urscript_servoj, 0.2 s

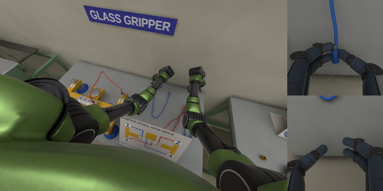R joints -4 33 70 -40 -98 -100, 667 -250 892, 0 0 -100, -11 99 0, 28, tips 0 -23 145, 12 22 146, -12 22 146. L joints -21 35 60 -38 -105 -80, 639 72 857, -1 -2 -100, 7 100 -2, 7, tips 0 13 144, 12 -11 146, -12 -12 146. Torso joints 632. Base. Camera 98 20 1620, 47 15 -87, 31 -95 0
servoj([-0.0718, 0.5695, 1.2260, -0.7044, -1.7118, -1.7427]) # right
rq_move(199) # right
set_thumb([0.000, -0.023, 0.145]) # right
set_index([0.012, 0.022, 0.146]) # right
set_middle([-0.012, 0.022, 0.146]) # right
servoj([-0.3718, 0.6157, 1.0484, -0.6685, -1.8312, -1.3955]) # left
rq_move(241) # left
set_thumb([0.000, 0.013, 0.144]) # left
set_index([0.012, -0.011, 0.146]) # left
set_middle([-0.012, -0.012, 0.146]) # left
set_torso([0.632])
set_base([0.000, 0.000, 0.0000])

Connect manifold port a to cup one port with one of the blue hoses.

servoj([-0.1346, 0.5801, 1.2131, -0.7013, -1.7524, -1.6941]) # right
rq_move(198) # right
set_thumb([0.000, -0.022, 0.146]) # right
set_index([0.012, 0.023, 0.146]) # right
servoj([-0.2425, 0.5943, 1.1040, -0.6868, -1.7769, -1.5205]) # left
rq_move(255) # left
set_thumb([0.000, -0.014, 0.128]) # left
set_index([0.012, 0.013, 0.134]) # left
set_middle([-0.012, 0.012, 0.134]) # left
